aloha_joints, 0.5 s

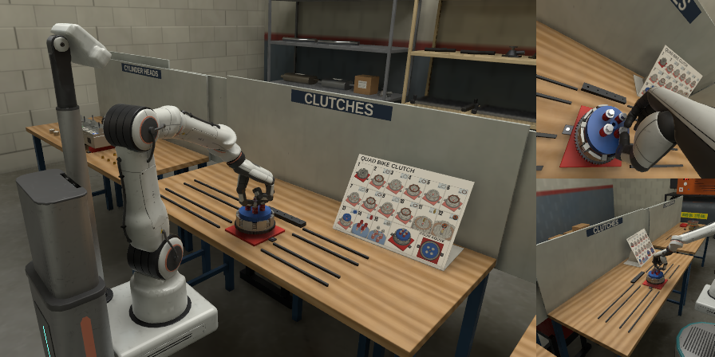R joints -24 -13 127 -49 52 49, 507 117 118, -2 -1 -100, 95 -32 -2, 1, tips 24 50 155, 25 83 157, 9 62 105, -14 57 94, -31 56 85. Torso joints 389. Base. Camera -380 -932 755, 62 69 -36, 75 -66 2
[-0.415, -0.227, 2.214, -0.852, 0.899, 0.859, 0.01, 0.024, 0.050, 0.155, 0.025, 0.083, 0.157, 0.009, 0.062, 0.105, -0.014, 0.057, 0.094, -0.031, 0.056, 0.085, 0.389, 0.000, 0.000, 0.000]

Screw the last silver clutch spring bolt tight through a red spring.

[-0.359, -0.290, 2.285, -0.731, 0.701, 0.673, 0.00, 0.026, 0.065, 0.147, 0.029, 0.067, 0.148, 0.009, 0.061, 0.100, -0.014, 0.057, 0.089, -0.030, 0.057, 0.081, 0.389, 0.000, 0.000, 0.000]
